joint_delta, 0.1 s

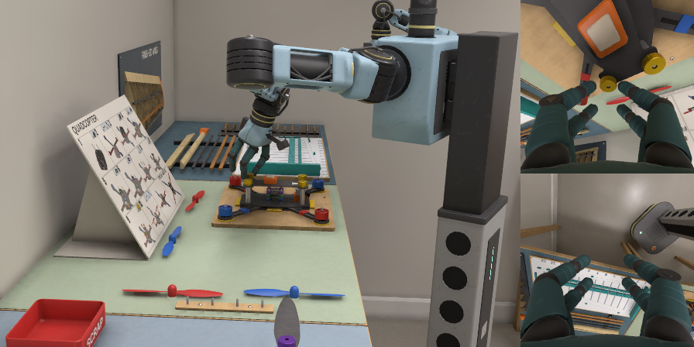R joints 116 98 -90 120 -80 114 70, 326 -424 254, 0 0 -100, -70 71 0, 42, tips 19 -29 131, 19 29 131, -19 29 131, -19 -29 131. L joints 107 61 -120 135 -116 68 167, 416 189 88, 35 -1 -93, 5 100 0, 27, tips 19 21 131, 19 -22 131, -19 -21 131, -19 22 131. Torso joints 723. Base. Camera -485 1550 509, 51 -82 -26, -84 -54 2

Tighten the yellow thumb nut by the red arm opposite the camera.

Rt500499501i500500500m500500500r500500500 L501501501501502501499499t500500500i500500500m500500500r500500500 B500500500
